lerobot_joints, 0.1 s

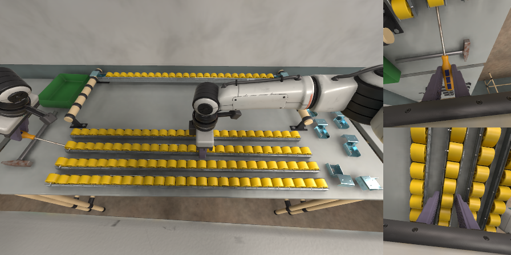R joints 83 16 -103 97 81 -77 -8, 405 -23 17, 0 -1 -100, -100 -3 0, 40. L joints 81 80 -96 106 51 -96 120, 390 591 105, -1 62 -78, -100 -2 0, 22. Torso joints 385. Base. Head 3 54. Camera 143 3 524, 58 3 -81, 5 -100 0
{"right_j1.pos": 83.2, "right_j2.pos": 15.6, "right_j3.pos": -102.7, "right_j4.pos": 97.1, "right_j5.pos": 81.4, "right_j6.pos": -77.3, "right_j7.pos": -8.3, "right_grip.pos": 31, "left_j1.pos": 81.5, "left_j2.pos": 79.9, "left_j3.pos": -95.6, "left_j4.pos": 105.7, "left_j5.pos": 50.8, "left_j6.pos": -96.1, "left_j7.pos": 119.7, "left_grip.pos": 17, "t1.pos": 385.1, "forward.pos": 0.0, "left.pos": 0.0, "turn_left.pos": 0.0, "pan.pos": 2.8, "tilt.pos": 54.4}

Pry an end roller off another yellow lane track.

{"right_j1.pos": 83.1, "right_j2.pos": 15.8, "right_j3.pos": -102.7, "right_j4.pos": 97.3, "right_j5.pos": 81.5, "right_j6.pos": -77.0, "right_j7.pos": -9.0, "right_grip.pos": 0, "left_j1.pos": 81.6, "left_j2.pos": 79.5, "left_j3.pos": -95.8, "left_j4.pos": 106.1, "left_j5.pos": 50.8, "left_j6.pos": -96.9, "left_j7.pos": 120.4, "left_grip.pos": 0, "t1.pos": 385.3, "forward.pos": 0.0, "left.pos": 0.0, "turn_left.pos": 0.0, "pan.pos": 3.0, "tilt.pos": 54.3}
